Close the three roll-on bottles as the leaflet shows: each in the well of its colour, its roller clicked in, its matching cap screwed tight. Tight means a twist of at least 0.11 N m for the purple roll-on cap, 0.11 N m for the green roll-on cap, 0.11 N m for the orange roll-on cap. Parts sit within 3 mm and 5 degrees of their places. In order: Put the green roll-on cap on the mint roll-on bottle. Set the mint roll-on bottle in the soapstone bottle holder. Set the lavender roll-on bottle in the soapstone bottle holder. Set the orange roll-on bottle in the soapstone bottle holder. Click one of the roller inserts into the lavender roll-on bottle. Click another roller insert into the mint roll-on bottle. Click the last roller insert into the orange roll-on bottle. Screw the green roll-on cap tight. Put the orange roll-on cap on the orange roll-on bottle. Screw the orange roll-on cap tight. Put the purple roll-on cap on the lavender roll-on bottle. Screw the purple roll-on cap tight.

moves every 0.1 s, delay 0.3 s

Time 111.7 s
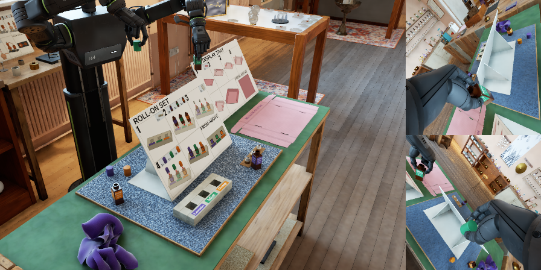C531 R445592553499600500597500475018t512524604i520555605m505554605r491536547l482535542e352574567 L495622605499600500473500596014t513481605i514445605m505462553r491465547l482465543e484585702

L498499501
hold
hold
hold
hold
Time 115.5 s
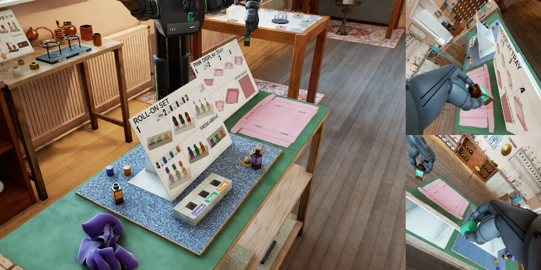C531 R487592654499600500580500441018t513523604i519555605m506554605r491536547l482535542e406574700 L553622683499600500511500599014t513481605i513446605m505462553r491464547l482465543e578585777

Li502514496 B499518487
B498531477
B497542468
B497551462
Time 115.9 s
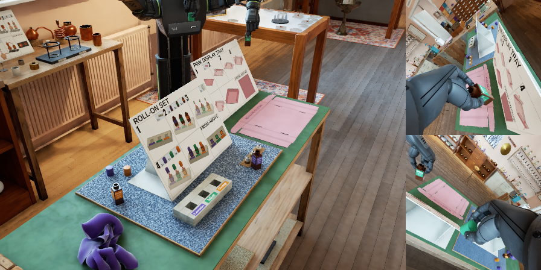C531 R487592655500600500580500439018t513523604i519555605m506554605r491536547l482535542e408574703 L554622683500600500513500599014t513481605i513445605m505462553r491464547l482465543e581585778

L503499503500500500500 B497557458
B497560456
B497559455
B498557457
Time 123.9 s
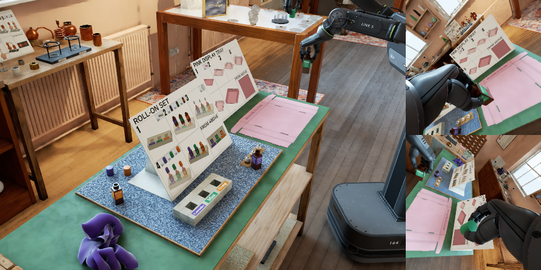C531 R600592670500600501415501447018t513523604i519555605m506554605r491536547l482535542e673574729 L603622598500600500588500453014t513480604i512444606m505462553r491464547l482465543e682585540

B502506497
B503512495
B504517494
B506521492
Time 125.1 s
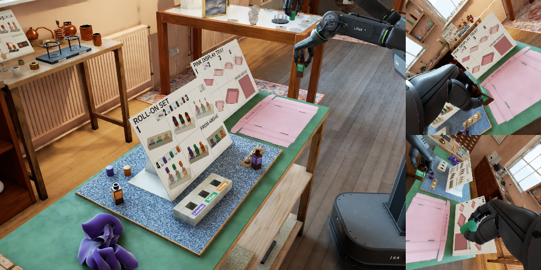C531 R597592658500600500411500454018t513523604i519555605m506554605r491536547l482535542e675574710 L594622585500600500584500446014t513480604i512444606m505462553r491464547l482465543e669585522

B515555477
B515558476
B516561476
B517564475
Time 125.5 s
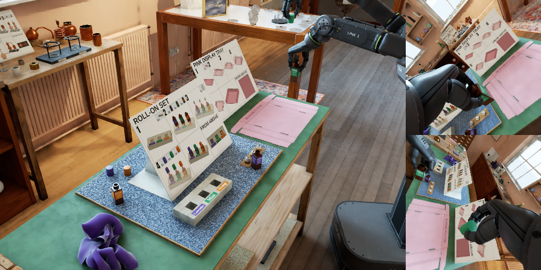C531 R593592645500600501409500459018t513523604i519555605m506554605r491536547l482535542e674574694 L586622573500600500581500441014t513480604i512444606m505462553r491464547l482465543e657585506

B518566473
B519567473
B519568472
B519569472
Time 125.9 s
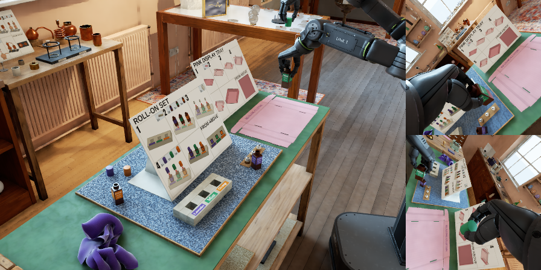C531 R587592630500600501406500466018t513523604i519555605m506554605r491536547l482535542e671574673 L575622559500600500576500435014t513480604i512444606m505462553r491464547l482465543e641585487

B519571471
B520572471
B520572471
B520571472
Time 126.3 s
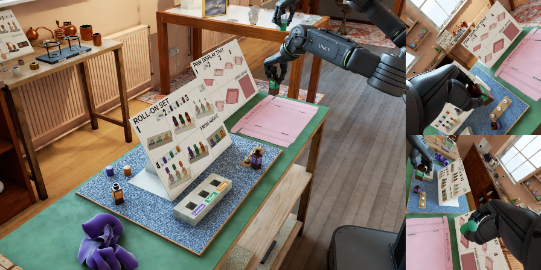C531 R579592614500600501403500474018t513523604i519555605m506554605r491536547l482535542e667574651 L561622544500600500571500429014t513480604i512444606m505462553r491464547l482465543e621585468

B519571471
Lt501485497i503516495 B519571471
B519570472
B519569473
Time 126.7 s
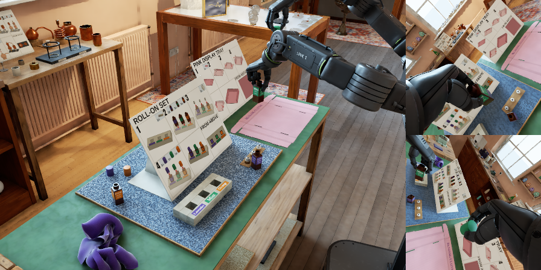C531 R569592598500600501402500483018t513523604i519555605m506554605r491536547l482535542e660574627 L545622530500600500564500423014t513480604i512444606m505462553r491464547l482465543e598585449

B519567473
B518566473
B517564474
B517561475
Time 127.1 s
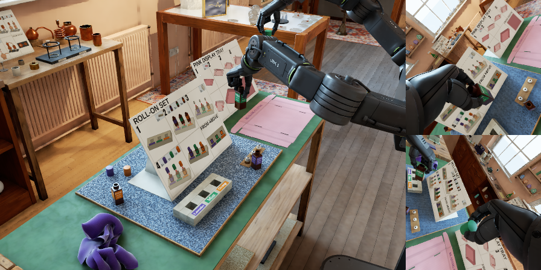C531 R558592584500600501400500491018t513523604i519555605m506554605r491536547l482535542e651574605 L529622518500600500558500418014t513480605i513445606m505462553r491464547l482465543e575585432

B516558476
B515556478
R502500501t502514496i500492498m499495498 B514553479
B513550480
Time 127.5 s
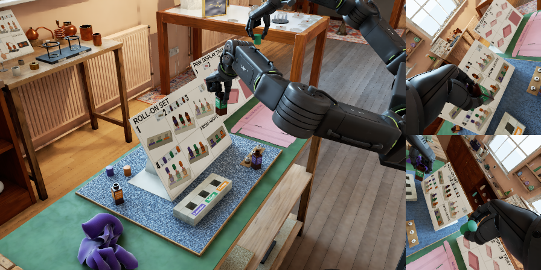C531 R548592571500600501400500499018t513523604i519555605m506554605r491536547l482535542e642574585 L513622508500600500551500414014t513480605i513445606m505462553r491464547l482465543e552585419

B512546481
B511543483
B511539485
B509535486
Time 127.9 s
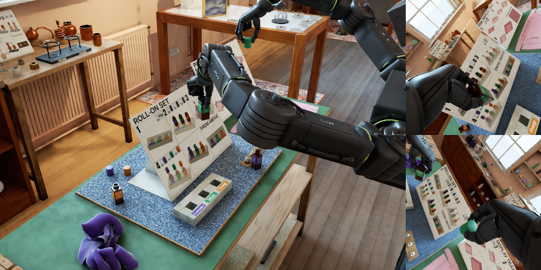C531 R538592562500600501400500505018t513524604i521555605m505554605r491536547l482535542e633574569 L499622501500600500546500411014t513480605i513445606m505462553r491464547l482465543e533585409

B508530487
B507526489
B506522491
B504517493
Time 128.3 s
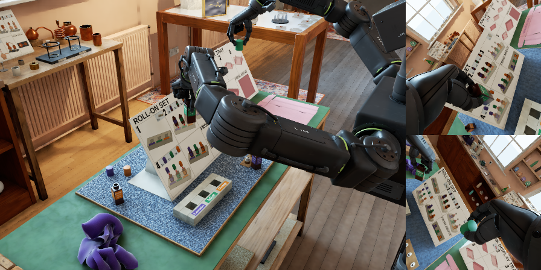C531 R530592555501600501400501509018t513524604i521555605m505554605r491536547l482535542e625574558 L489622496500600500542500409014t513480605i513445606m505462553r491464547l482465543e518585403

B503512495
B502508497
hold
hold
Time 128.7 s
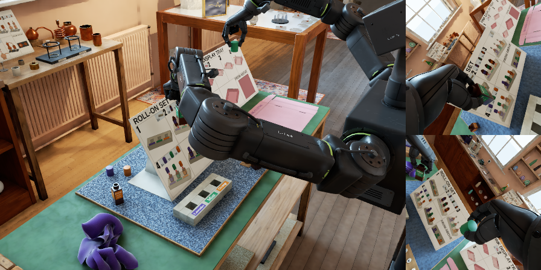C531 R527592552501600501401501512018t513524604i521555605m505554605r491536547l482535542e621574552 L484622494500600500540500408014t513480605i513445606m505462553r491464547l482465543e509585399

Lt502485496
hold
hold
hold
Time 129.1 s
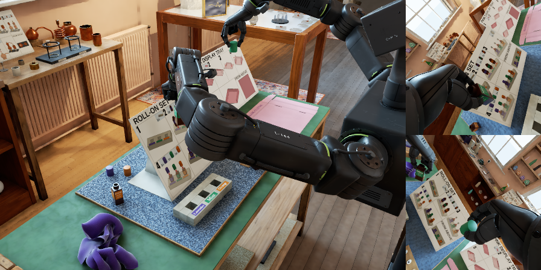C531 R526592552500600501401500512018t513524604i521555605m505554605r491536547l482535542e620574551 L483622494500600500539500408014t513480605i513445606m505462553r491464547l482465543e507585399

L502504497500503500500
L505510495500507500500
L510521491500515500500
L513532488500522500500
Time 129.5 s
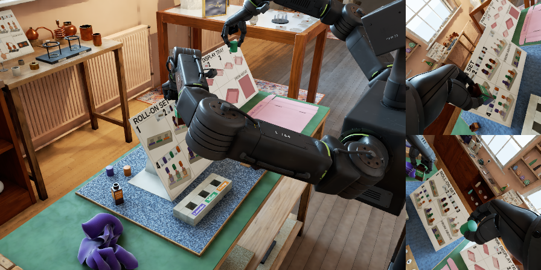C531 R526592552500600500401500512018t513524604i521555605m505554605r491536547l482535542e620574551 L483622494500600500539500408014t513480605i513444606m505462553r491464547l482465543e507585399

L517544483500529500500
L519552480500534500500
L522557478500536500500e495534485
L523559478500536499500
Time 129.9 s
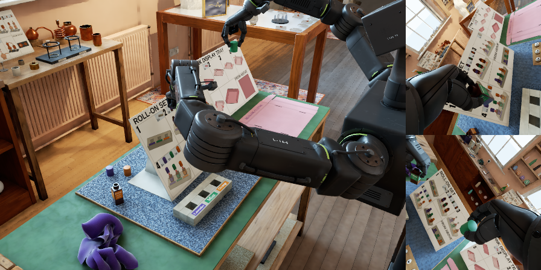C531 R526592552500600500401500512018t513524604i521555605m505554605r491536547l482535542e620574551 L487630491500600500521500402014t513480605i513444606m505462553r491464547l482465543e506590396

L523561478500535499500
L523561478500534499500
L521558480500529499500
L517552483500523500500e500525499
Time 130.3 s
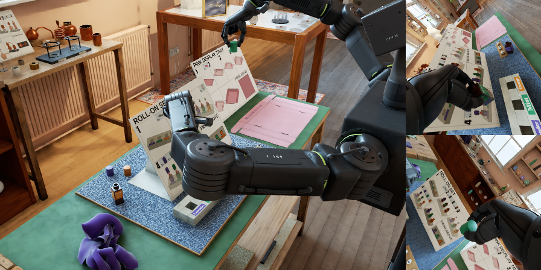C531 R526592552500600500401500512018t513524604i521555605m505554605r491536547l482535542e620574551 L494651484500600500478500402014t513480605i513444606m505462553r491464547l482465543e504602390

L512540488500514500500e500517501
L508527493500508500500e500511502
L504514497e500507502
Le500503502
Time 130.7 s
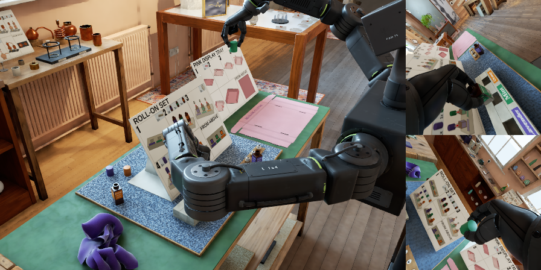C531 R526592552500600501401500512018t513524604i521555605m505554605r491536547l482535542e620574551 L500671477500600500447500415014t513480605i513445606m505462553r491464547l482465543e504613388

hold
hold
hold
hold
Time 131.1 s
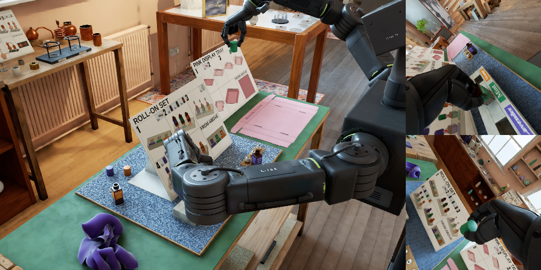C531 R526592552500600501401500512018t513524604i521555605m505554605r491536547l482535542e620574551 L501676476500600500443500418014t513480605i513445606m505462553r491464547l482465543e504616388

L502501500500499500500
L502503501500498500500
L502505501
Ri498491497 L502505501t503485496
L501505500
L501505500
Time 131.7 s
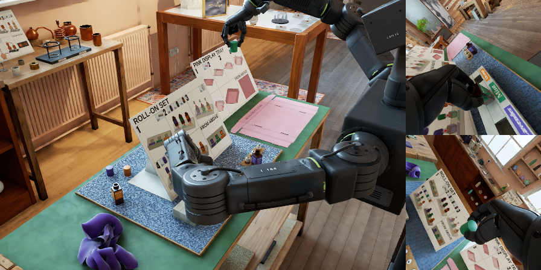C531 R526592552500600500401500512018t513524604i521555605m505554605r491536547l482535542e620573551 L502677476500600500444500417014t513480605i513444606m505462553r491464547l482465543e504616388

L501506499
L501506499
L501506499
L501505500
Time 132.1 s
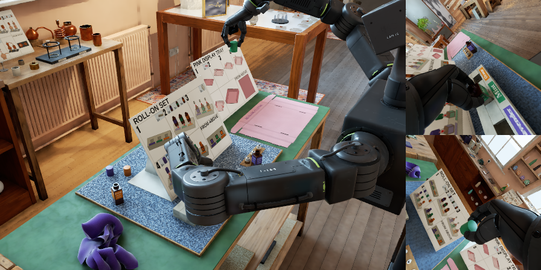C531 R526592552500600500401500512018t513523604i520554605m505554604r491536547l482535542e620573551 L502679477500600500444500417014t514480605i513444606m505462553r491464547l482465543e504617389

L501505500
L501505499
L501504499
hold
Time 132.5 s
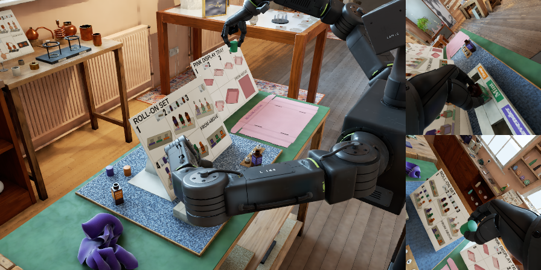C531 R526592552500600500401500512018t513523604i520554605m505554604r491536547l482535542e620573551 L502681477500600500444500417014t514480605i513444606m505462553r491464547l482465543e504618389

Lt500485496i501515496
L502499499500499500500
hold
Li503516495
